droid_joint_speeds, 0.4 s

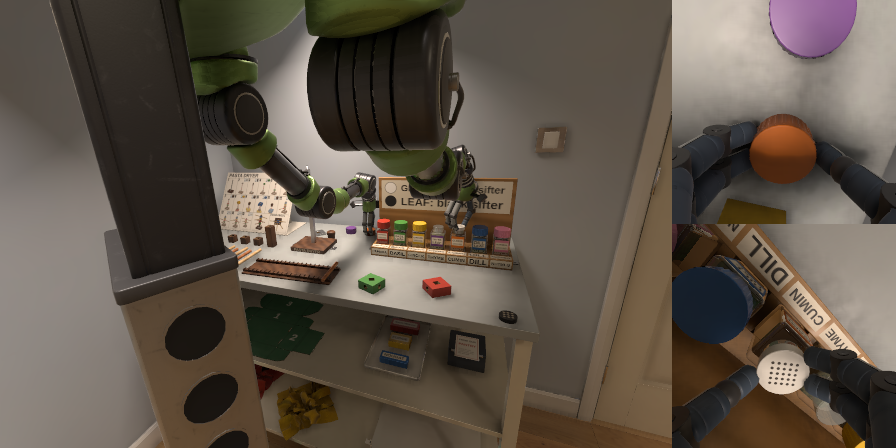R joints -26 62 33 -19 -62 -139, 768 95 123, -3 9 -100, -99 15 5, 33, tips 0 -27 145, 12 23 146, -12 22 146. L joints 21 42 53 -10 -56 -165, 724 489 22, 0 0 -100, 83 55 0, 41, tips 0 30 145, 12 -28 147, -12 -28 147. Torso joints 584. Base. Camera -159 -452 478, 57 76 -31, 79 -61 -6

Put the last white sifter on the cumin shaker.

[0.00, 0.00, 0.00, 0.00, 0.00, 0.00, 0.86, 0.000, 0.000, 0.000, 0.000, 0.000, 0.000, 0.000, 0.000, 0.000, 0.00, -0.01, 0.04, 0.00, -0.04, 0.00, 0.80, 0.000, -0.005, -0.002, 0.000, 0.005, -0.003, 0.000, 0.003, -0.002, 0.000, 0.000, 0.000, 0.000]
